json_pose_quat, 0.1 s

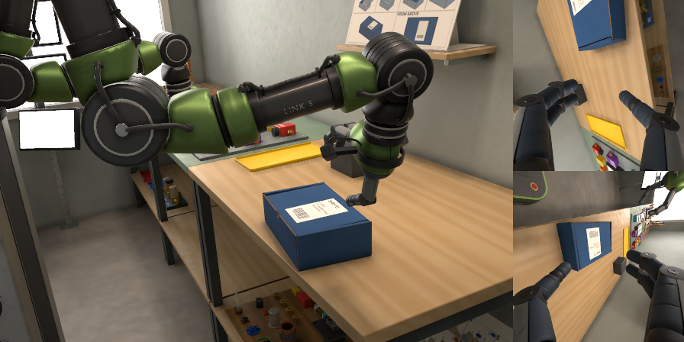R 476 -164 1022, -3 82 -57, -2 57 82, 80, tips 0 -49 145, 12 48 146, -12 48 147. L 374 248 1010, 67 -14 -73, -68 30 -67, 60, tips 0 39 145, 12 -38 146, -12 -38 146. Base. Camera 129 -853 1301, 26 91 -33, 95 -30 -9
{"right": {"position": [0.476, -0.164, 1.022], "rotation": [0.009, 0.014, -0.887, -0.462], "gripper": 0.080, "thumb": [0.000, -0.049, 0.145], "index": [0.012, 0.048, 0.146], "middle": [-0.012, 0.048, 0.147]}, "left": {"position": [0.374, 0.248, 1.010], "rotation": [0.254, -0.530, 0.765, -0.264], "gripper": 0.060, "thumb": [0.000, 0.039, 0.145], "index": [0.012, -0.038, 0.146], "middle": [-0.012, -0.038, 0.146]}, "base": [0.000, 0.000, 0.000]}

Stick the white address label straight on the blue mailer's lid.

{"right": {"position": [0.475, -0.177, 1.025], "rotation": [0.009, 0.015, -0.887, -0.461], "middle": [-0.012, 0.048, 0.146]}, "left": {"position": [0.373, 0.252, 1.012], "rotation": [0.259, -0.528, 0.767, -0.257]}}
